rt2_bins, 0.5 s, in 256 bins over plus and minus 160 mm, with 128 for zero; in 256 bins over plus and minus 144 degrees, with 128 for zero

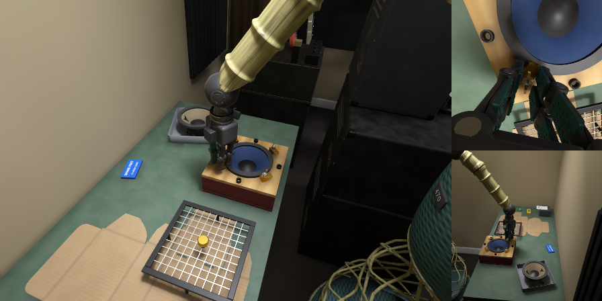R 710 -31 122, -1 0 -100, -87 49 1, 20. Camera 487 487 644, 28 -70 -65, -92 -39 2

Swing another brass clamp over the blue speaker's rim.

0 129 115 153 128 128 145 180
